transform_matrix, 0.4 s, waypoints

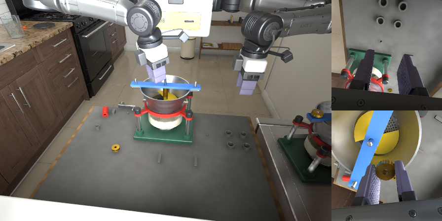R 450 -29 261, -11 14 -99, 80 60 0, 26. L 447 242 236, 0 0 -100, 100 2 0, 38. Base. Camera 1001 64 549, -79 -9 -61, -12 99 0
right matrix: -0.595 0.796 -0.107 0.450 0.785 0.605 0.135 -0.029 0.172 -0.003 -0.985 0.261; gripper: 0.026
left matrix: -0.015 1.000 0.000 0.447 1.000 0.015 -0.002 0.242 -0.002 0.000 -1.000 0.236; gripper: 0.038
base: 0.000 0.000 0.000

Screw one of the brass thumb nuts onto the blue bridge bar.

right matrix: -0.772 0.620 -0.137 0.422 0.611 0.784 0.108 0.062 0.174 0.000 -0.985 0.273; gripper: 0.000
left matrix: -0.020 1.000 0.000 0.447 1.000 0.020 -0.003 0.242 -0.003 0.000 -1.000 0.236
